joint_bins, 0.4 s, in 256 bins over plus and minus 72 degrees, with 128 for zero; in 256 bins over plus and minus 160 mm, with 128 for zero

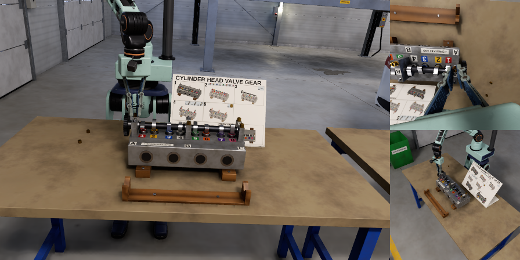R joints 26 49 49 87 -40 63 -166, 583 49 1020, 0 0 -100, 30 -95 0, 12. Torso joints 445. Base. Camera 1587 178 1387, -92 7 -39, 5 100 7

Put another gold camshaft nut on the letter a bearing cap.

128 129 127 128 127 127 128 12 128 128 128 128
